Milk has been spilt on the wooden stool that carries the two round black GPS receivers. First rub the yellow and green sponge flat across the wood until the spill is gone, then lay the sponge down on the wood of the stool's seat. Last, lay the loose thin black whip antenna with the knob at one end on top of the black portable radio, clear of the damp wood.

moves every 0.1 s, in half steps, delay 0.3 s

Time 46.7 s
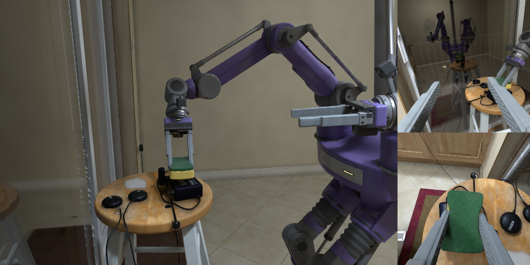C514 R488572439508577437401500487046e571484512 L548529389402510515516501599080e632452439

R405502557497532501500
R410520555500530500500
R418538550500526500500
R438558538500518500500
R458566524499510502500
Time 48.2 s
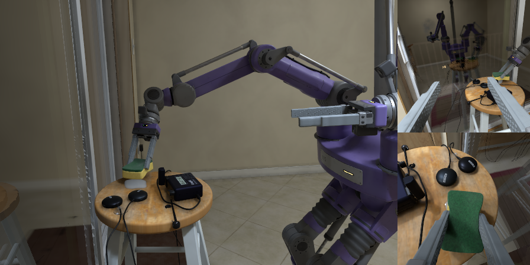C514 R454583460485577438403500523046e558501518 L548529389402510515516501599080e632452439

R500530500
R501520498
R514510491
R527506481
R521504474
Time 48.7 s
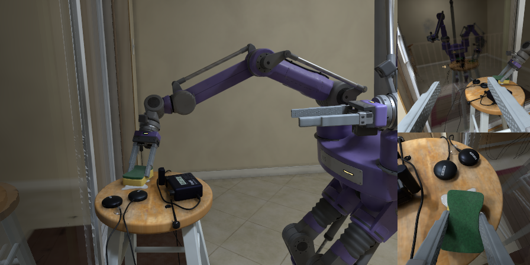C514 R454590460485577438403500523047e557504518 L548529389402510515516501599080e632452439

R503504471
R481504477
R466504489
R460504504
R462504515
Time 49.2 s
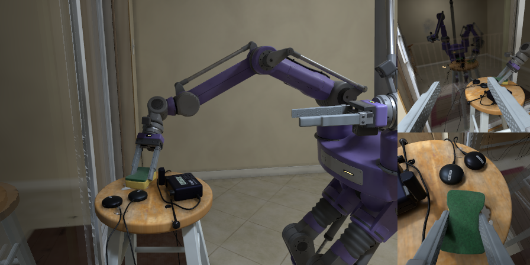C514 R456590455485577438403500523047e558502516 L548529389402510515516501599080e632452439

R477502525
R495502528
R517504522
R534504511
R540502496
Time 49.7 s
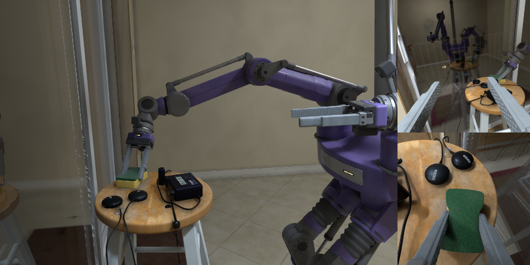C514 R449590457486577437403500523047e555512517 L548529389402510515516501599080e632452439

R539502483
R523504475
R502504473
R480502479
R466502489
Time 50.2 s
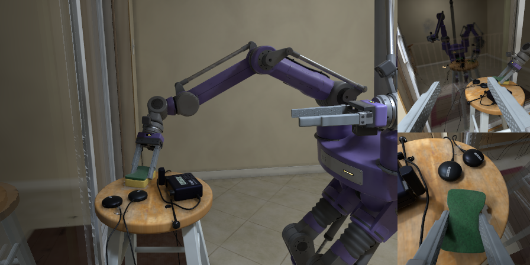C514 R457591457485577438403500523047e558502517 L548529389402510515516501599080e632452439

R460504504
R464504516
R477504525
R495504528
R517504522
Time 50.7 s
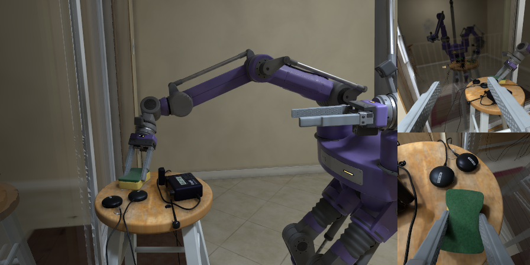C514 R450591455486577438403500523047e556509516 L548529389402510515516501599080e632452439

R532500512
R526486506
R513466501
R509434499
R512414498
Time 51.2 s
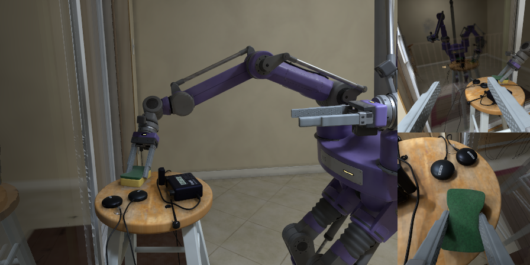C514 R453590459485577437403500523047e556506518 L548529389402510515516501599080e632452439

R514424497
R510448497
R503474499
hold
R500500500
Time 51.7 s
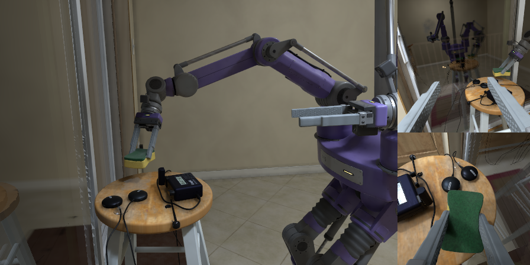C514 R456573459485577438403500523046e561495519 L548529389402510515516501599080e632452439

hold
R500502500
R500510500
R500522500
R500540500
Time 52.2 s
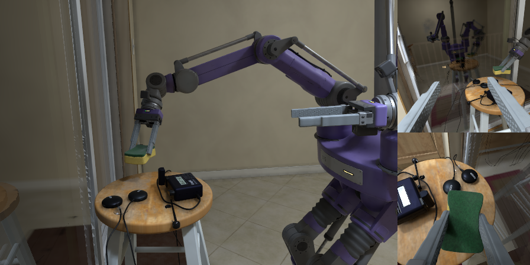C514 R456571459485577438403500523046e562493519 L548529389402510515516501599080e632452439

R500556500
R500564500
R500564500
R500548500
R502530501
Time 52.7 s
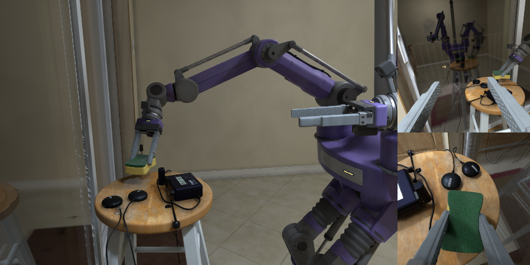C514 R456581459485577438403500523046e561496518 L548529389402510515516501599080e632452439

R502514501
hold
hold
R500502500500500500533
hold
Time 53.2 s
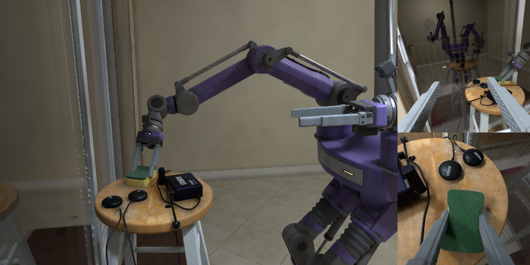C514 R456590459485577438403500523047e558502518 L548529389402510515516501599080e632452439

hold
hold
hold
hold
R499498502
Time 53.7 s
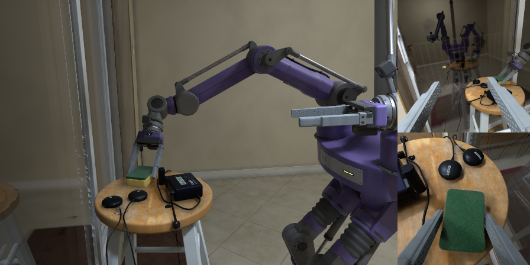C514 R456590459485577437403500523076e558502518 L548529389402510515516501599080e632452439

R500490506
R503476514
R507454526
R510436540
R512422552
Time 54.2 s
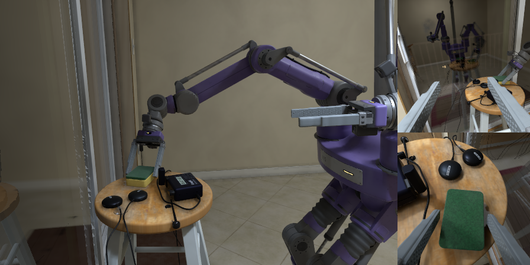C514 R456589460485577438403500523080e558501518 L548529389402510515516501599080e632452439

R512416556
R512420552
R510428547
R508448533
R505468521
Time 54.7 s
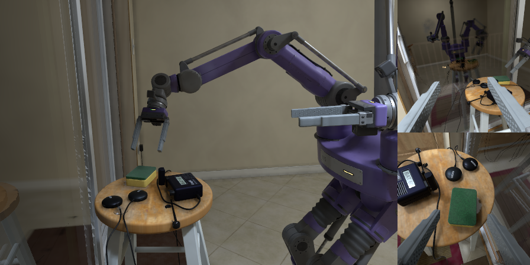C514 R459570472485577438403500523080e564489524 L548529389402510515516501599080e632452439

R503486510
hold
hold
hold
L493506502499504497500
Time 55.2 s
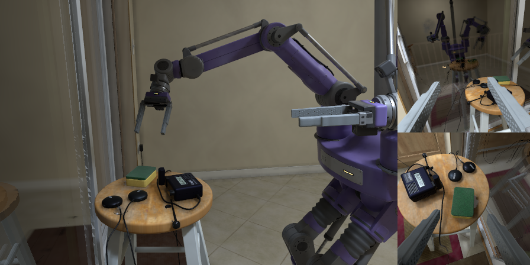C514 R461560479485577438403500523080e569482527 L548529389402510515516501599080e632452439

L482516502496508494494
L467530502493514491500
L455540504490518487489
L445550504487524484500
L440554506486528482484
